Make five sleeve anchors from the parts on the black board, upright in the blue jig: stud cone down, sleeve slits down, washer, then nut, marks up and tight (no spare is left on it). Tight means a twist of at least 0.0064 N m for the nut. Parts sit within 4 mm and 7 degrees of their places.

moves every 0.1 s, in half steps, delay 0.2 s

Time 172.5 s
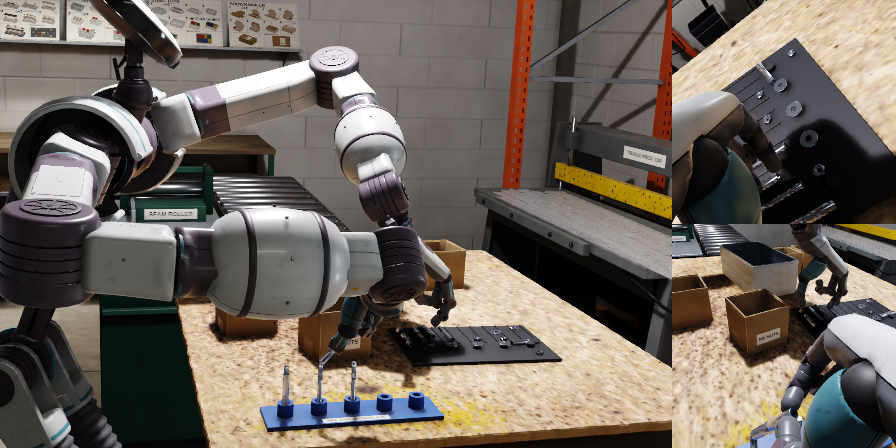C512 R505622583457587525542495591000t524545632i527571635m508556578e415569513 L545638675482598496403482482041t521484647i522400648m508446593e500527772

R496500501
R496500501
hold
R494498503499500493500
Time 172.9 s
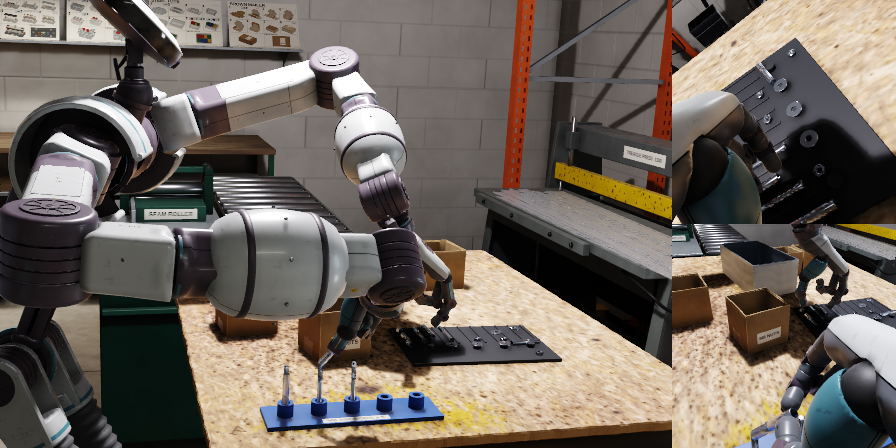C512 R505622584458587525542495590000t524545632i527571635m508556578e414569513 L545638675482598496403482482041t521484647i522400648m508446593e500527772

R490494504494498481500
R484490507490498471500
R481490506488498467500
R481492506490500469500
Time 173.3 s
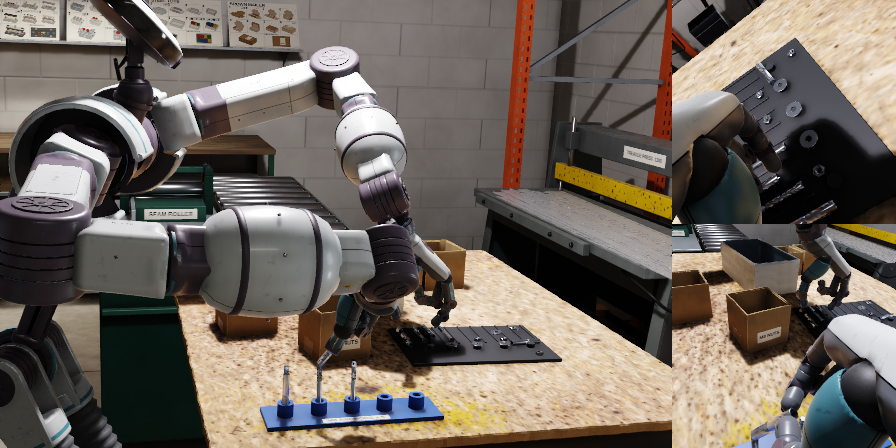C512 R504622584465591522541494591000t524545632i527571635m508556578e408566512 L545638675482598496403482482041t521484647i522400648m508446593e500527772

R486494505490500469500
R486494505490498469500
R484496507490498469500
R483498505490498469500
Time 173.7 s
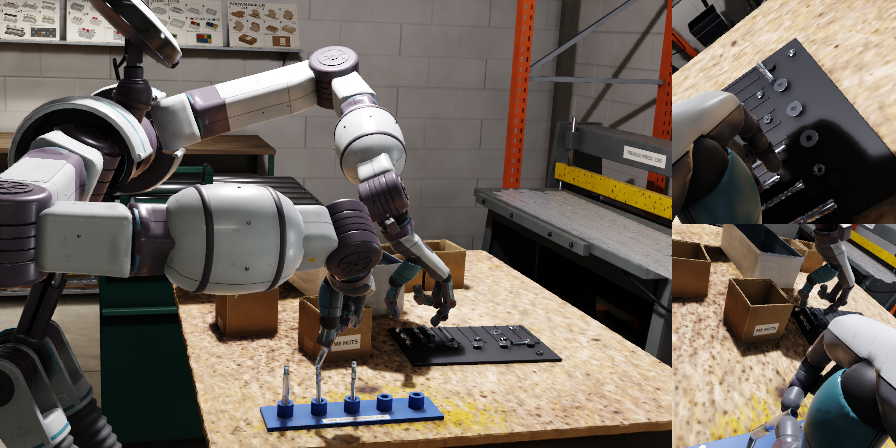C512 R501620585487598513539493592000t524545632i527571635m508556578e397561511 L545638675482598496403482482041t521484647i522400648m508446593e500528772

R483498505490500469500
R483498505491500470500e441482501
R489500505492498477500
R494504503
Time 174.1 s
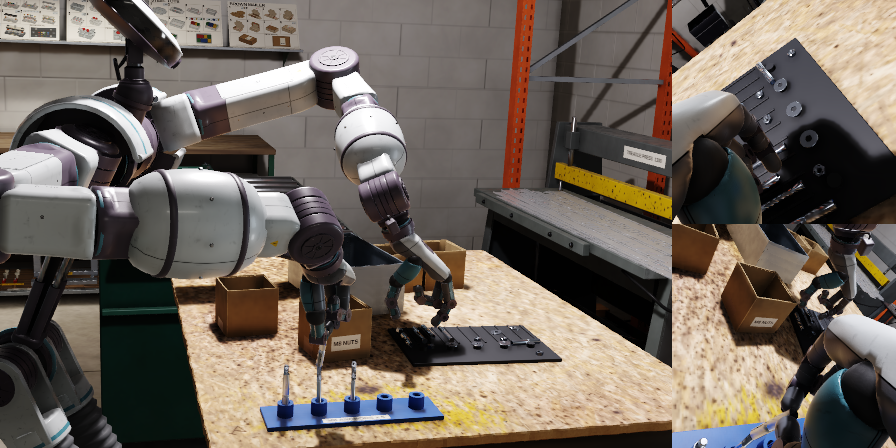C512 R499620586510599505536492593000t524545632i527571635m508556578e385556511 L545638675482598496403482482041t521484647i522400648m508446593e500528772

R500508500
R504508499
R503508500
R500508500
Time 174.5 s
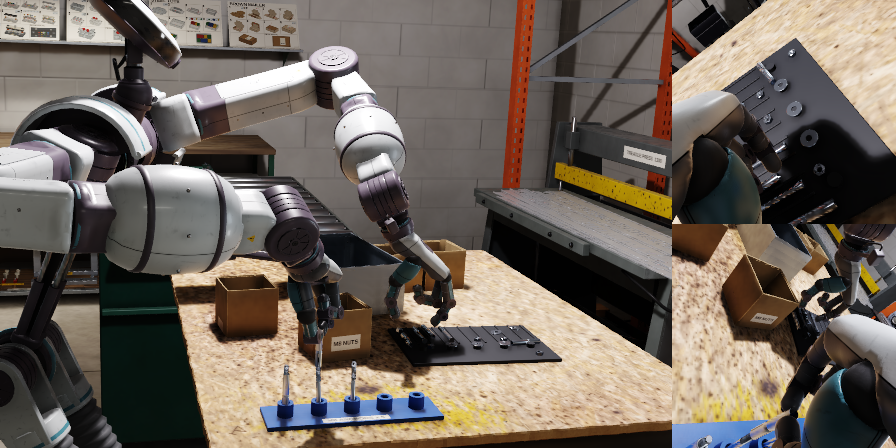C512 R498621587517599502535492593000t524545632i527571635m508556578e383556511 L545638675482598496403482482041t521484647i522400648m508446593e500528772

R500510500
R500512500
R500512500
R500512500
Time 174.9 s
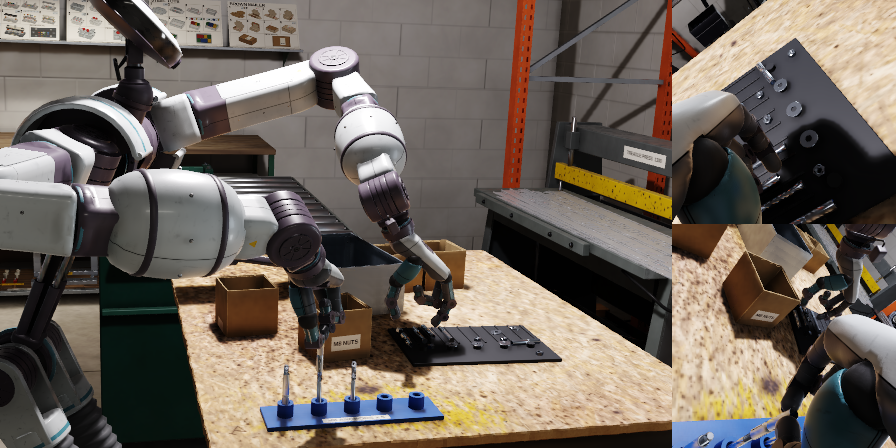C512 R498623587517599503535491593000t524545632i527571635m508556578e384556511 L545638675482598496403482482041t521484647i522400648m508446593e500527772

R500512500
R499512499
R499510499
R500512500
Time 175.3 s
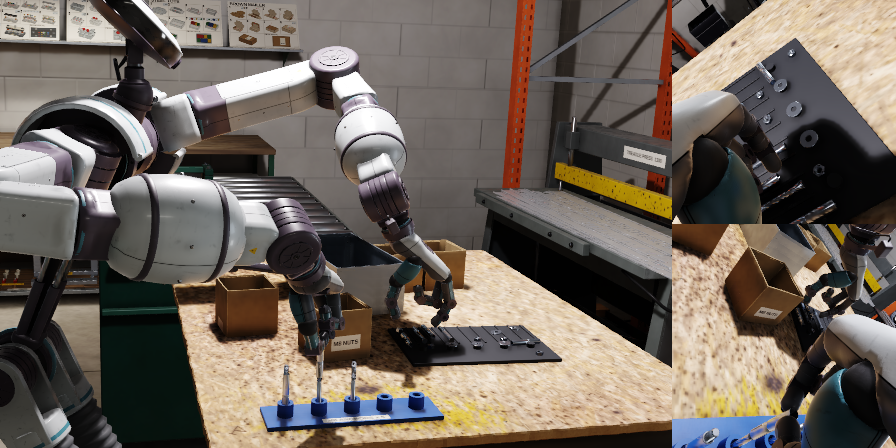C512 R498625587517599503535492593000t524545632i527571635m508556578e384556511 L545638675482598496403482482041t521484647i522400648m508446593e500528772

R500512500
R500512500
R500510500
R500510500
